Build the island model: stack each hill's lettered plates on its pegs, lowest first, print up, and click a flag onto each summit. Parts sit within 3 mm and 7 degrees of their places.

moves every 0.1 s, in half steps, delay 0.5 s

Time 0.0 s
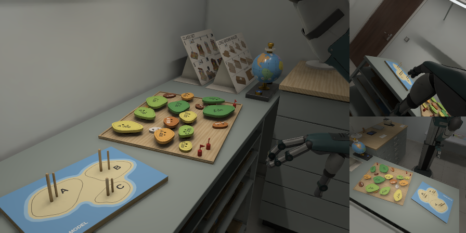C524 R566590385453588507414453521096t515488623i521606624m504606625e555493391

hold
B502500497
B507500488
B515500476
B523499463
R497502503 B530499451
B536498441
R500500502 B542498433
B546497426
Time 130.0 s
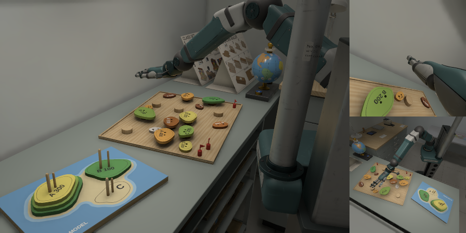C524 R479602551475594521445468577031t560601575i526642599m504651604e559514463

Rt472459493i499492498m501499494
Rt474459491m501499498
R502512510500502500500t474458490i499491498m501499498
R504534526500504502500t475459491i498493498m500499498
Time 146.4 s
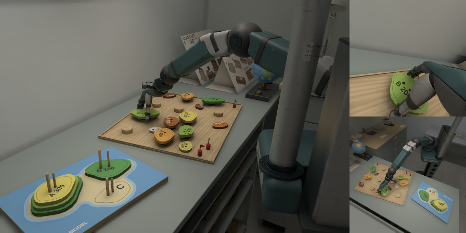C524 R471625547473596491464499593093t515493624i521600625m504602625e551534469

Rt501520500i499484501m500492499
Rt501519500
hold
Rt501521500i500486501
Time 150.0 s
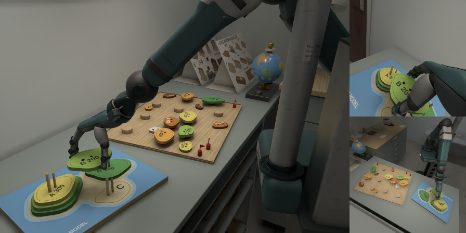C524 R449603417486596475410499544081t515499624i521595626m504595625e549495414

B502500495
B509500480
B518499461
R501500506 B525499448
R501498506t502521501i498487501m501494501 B525499449
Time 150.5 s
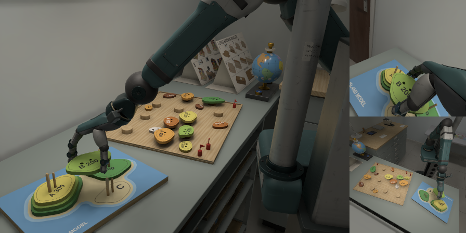C524 R449603414487596474410499543081t515499624i521595626m504595625e549495413

B519499461
R499498496 B509500479
B495500487
B478500480
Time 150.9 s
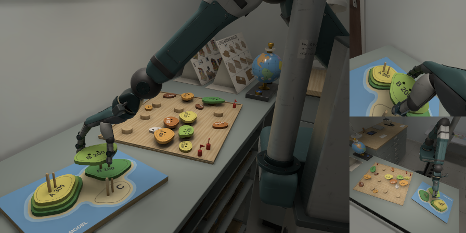C524 R452603430485596475413499550081t515499624i521595626m504595625e551495419

B461501462
B449502449
R502500500t500520500i499486501 B444503443
B445503445
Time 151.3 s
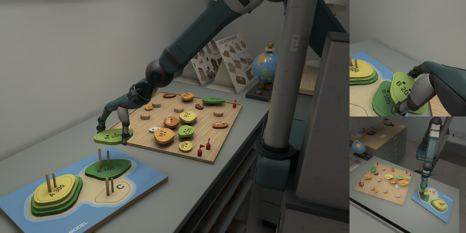C524 R458603451483596477418500558081t516499625i520595625m504595626e556495432

B452502452
B466501467
R500500502 B483500483
hold
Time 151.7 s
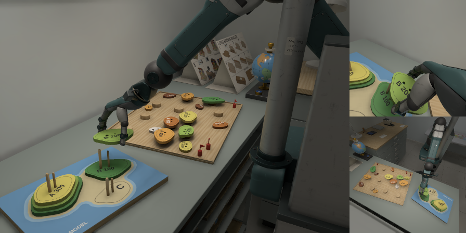C524 R458603451480596479425499566081t516499625i520595625m504595626e554495424

R500498502
R500498498
hold
Rt499520500i500486501m501494499
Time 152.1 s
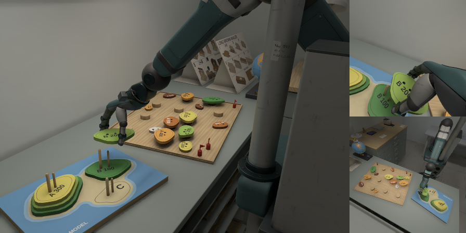C524 R457603453478596482434499575081t516499624i520595625m504595626e549495413

hold
hold
hold
hold
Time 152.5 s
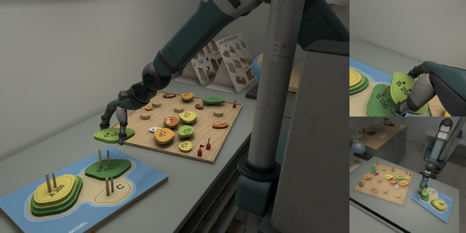C524 R458603453478596481434500575081t516499624i520595625m504595626e549495413

hold
hold
Rt502520501
hold
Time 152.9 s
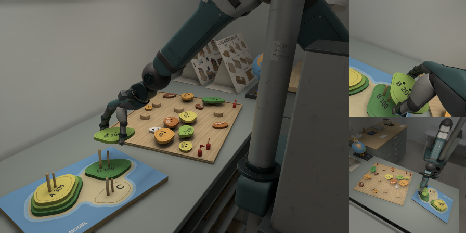C524 R458603453478596481434500575081t514499624i521595626m505595625e549495412

R496502493
R485508471499496502500
R475514452499494502500
R477520456499494502500
R485522471
R495524487
R499520494
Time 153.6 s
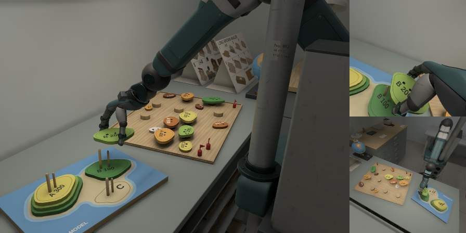C524 R457603452478596481434500575081t515499624i521595626m505595625e549495412

R500512498
R500504498500500500500
hold
hold
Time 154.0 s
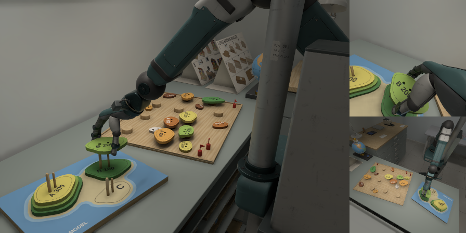C524 R453607444477595479431499573081t515499624i521595626m505595625e546497410

hold
R500508500
R500520500
R500534500
R500540500
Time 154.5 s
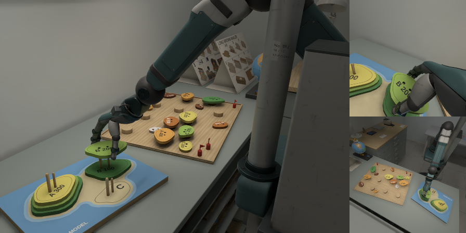C524 R453610444477595479431499573081t515499624i521595626m505595625e544498411

R502548500
R502548500t502521501m500494500
R502532500
R500512500
hold
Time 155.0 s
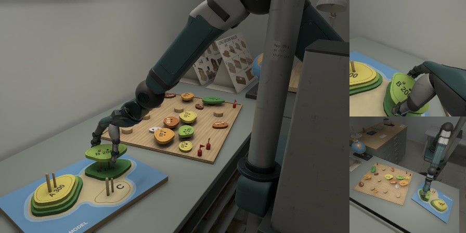C524 R453613444477595479431500573081t515499624i521595626m505595625e542500412

hold
Rt501510501i499493501m500497500
Rt499500500i500500501m500500501
Rt500498500i500502500m500502500
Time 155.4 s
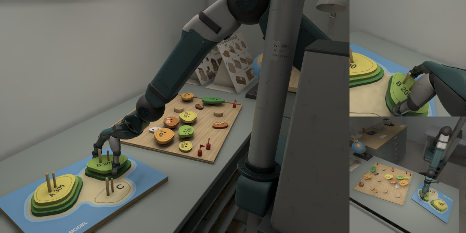C524 R453622444477595479431500573081t515499624i521595626m504595625e539505413

Rt500496500i500504500m500504500
Rt500491499i500508499m500509500
Rm500508500
Rt500495499m500505500
Rt500499500
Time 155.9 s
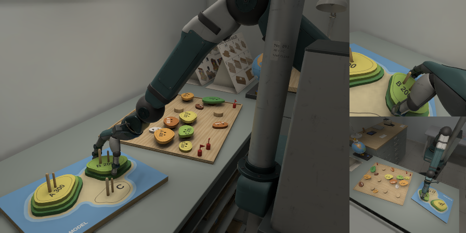C524 R453622444477595479431499573083t516498624i521596626m504596625e538506413

hold
hold
R500484500
R500454500
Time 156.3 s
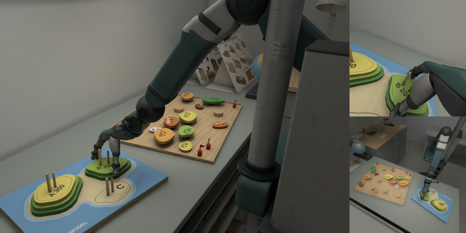C524 R453622444477595479431499573096t515490624i521604625m504604626e538505413

R503428503503496497500
R508416508508488490500
R514430517513476478500
R523460528521458464500
R529486536524444453500
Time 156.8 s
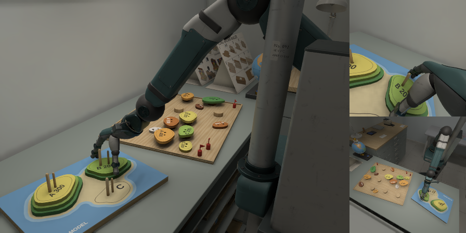C524 R453620444477595479431499573096t515489623i521605624m504605626e539505413

R532496540524438451500
R534498539520436454500
R536498539516432455500
R536498541510430457500
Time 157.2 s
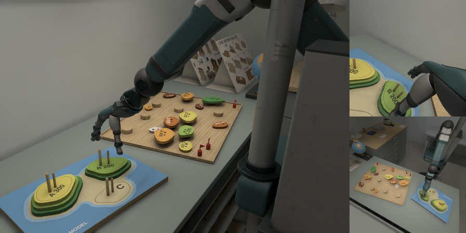C524 R455606447489598484423502564096t515489623i521605624m504605626e546497411

R536498541507430459500
R538500540503428460500
R540500542498426464500
R542500540494426464500
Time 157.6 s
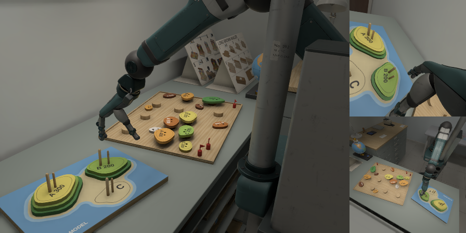C524 R463605455524597503407522528096t515489623i521605624m504605626e545499414

R544498539488424468500
R547496536485424471500
R549496534480424474500
R550498531476426477500
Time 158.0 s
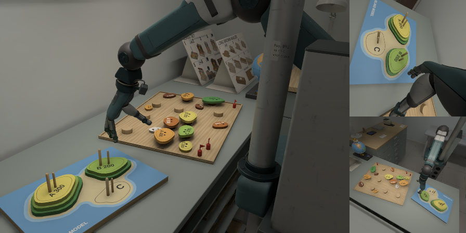C524 R471604464544586525414548483096t515489623i521605624m504605626e542505419

R550496531471426480500
R553496533467428483500
R553494533462428486500
R553494533459430491500
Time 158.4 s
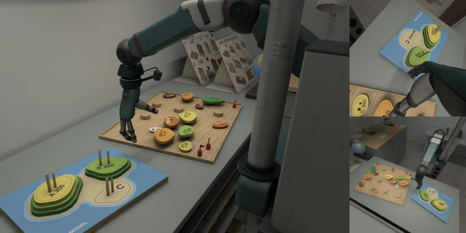C524 R480603473543579543448561440096t515489623i521605624m504605626e539511424

R551494533454434494500
R551494535451438499500
R549496536449442502500
R542498529454452505500
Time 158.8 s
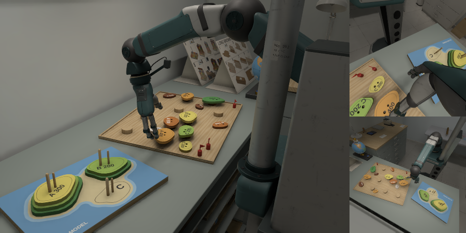C524 R491603480531584545495549413096t515489623i521605624m504605626e540517430

R532498521463464507500
R519498512475476506500
R507500504
hold
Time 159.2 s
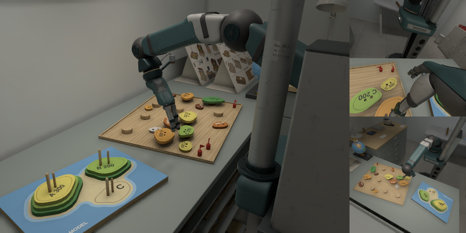C524 R501602487516595526538518410096t515489623i521605624m504605626e541524438

R498500499
hold
hold
B501500500
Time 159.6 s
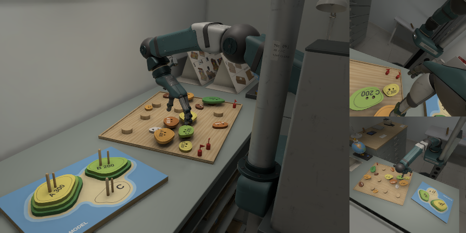C524 R507602491509599505559499419096t515489623i521605624m504605626e543533445

B507500503
B518500508
B532500516
B545501524
R500500502 B554502529
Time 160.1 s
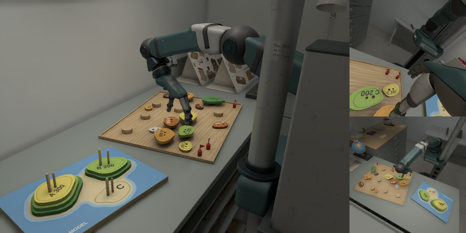C524 R507602491509599505558499419096t515489623i521605624m504605626e543534445

B562502531
R500500500 B566502530
B567502531
B565503531
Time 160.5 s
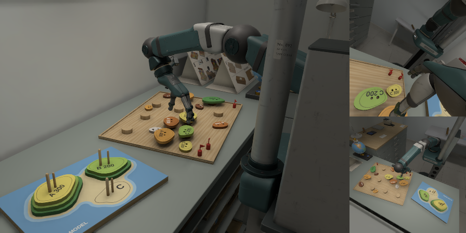C524 R509602495509599506559500420096t515489623i521605624m504605626e546534450

B561502528
B553502523
B543501518
R502500500 B530501514
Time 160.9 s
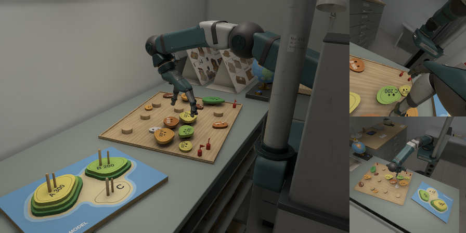C524 R511602507508599506565500424096t515489623i521605624m504605626e552534467

B517501506
R500498498 B506501506
B500501516
B499501535
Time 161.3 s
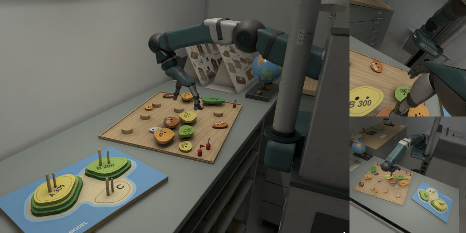C524 R515602523508599507571499430096t515489623i521605624m504605626e558534485

R497500497 B500501553
R497500497 B500501563
B500501565
B500501561
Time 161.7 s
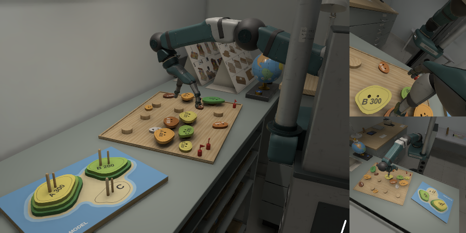C524 R515602529507599507573499432096t515489623i521605624m504605626e560534491

B500501550
B500501533
R502500501 B500501514
R503500505
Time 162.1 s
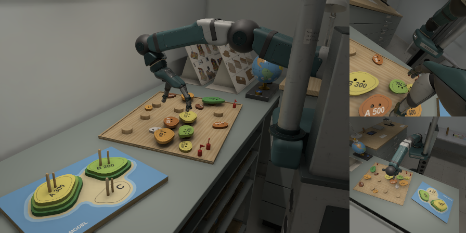C524 R503602513506599508582499442096t515489623i521605624m504605626e552534482

hold
hold
hold
B500500500
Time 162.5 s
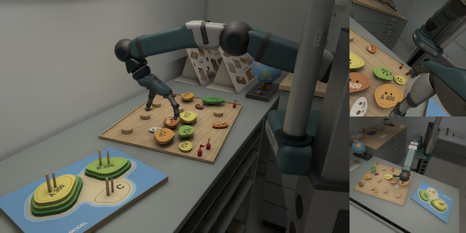C524 R492602495505599509589499455096t515489623i521605624m504605626e545534471

hold
hold
hold
hold
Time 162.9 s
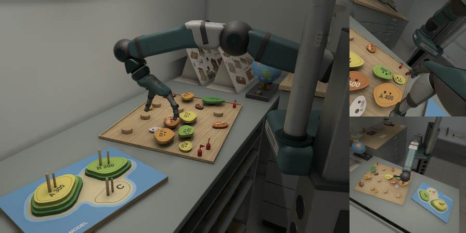C524 R492602495505599509589499455096t515489623i521605624m504605626e545534471

hold
R507524513500502500500t500502501
R514548524500506500500t500509502i500496501m500498500
R517564527500506498500t500502501i499500500m500499500
R513564520500504500500t500510502i500494502m500495500
R507560511500502500500t500497499i500499500m500498499
R503554503m500499499
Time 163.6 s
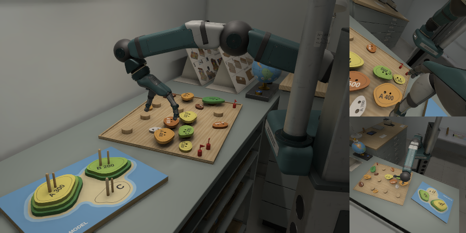C524 R492602495505599509589500455096t515489623i521605624m504605626e545534471

R500550502m500501500
R500546500
R500530500
hold
